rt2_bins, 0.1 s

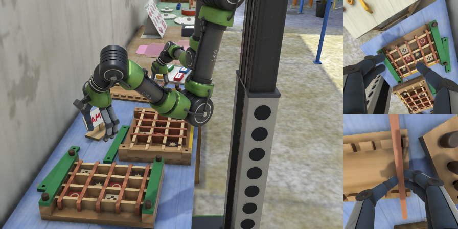R 262 -576 61, 0 0 -100, -96 27 0, 6, tips 0 -12 144, 12 12 146, -12 12 146. L 440 389 351, 3 2 -100, 76 -64 1, 59, tips 0 39 146, 12 -38 147, -12 -38 147. Base. Camera 261 1351 914, -3 -88 -47, -100 3 1

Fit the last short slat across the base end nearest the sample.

0 128 129 137 128 128 128 255 128 128 128 128 128 128 128 128 128 128 128 128 128 128 128 134 128 128 128 128 128 128 128 128 128 128 128 128
